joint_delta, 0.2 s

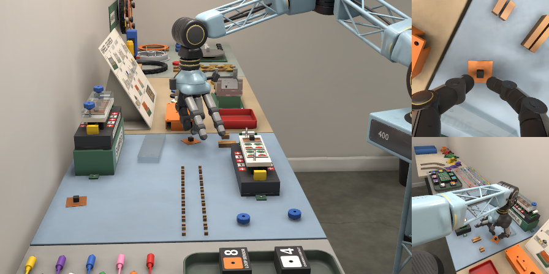R joints 94 70 78 101 -72 76 -96, 516 -494 51, 0 0 -100, -15 99 0, 18, tips 0 -22 176, 30 124 157, 0 19 178, -30 124 157. Torso joints 477. Camera 1043 862 558, -37 -86 -35, -92 39 0

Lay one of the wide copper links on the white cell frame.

R502501499504495494503499t500500499i500500501m500500500r500500500
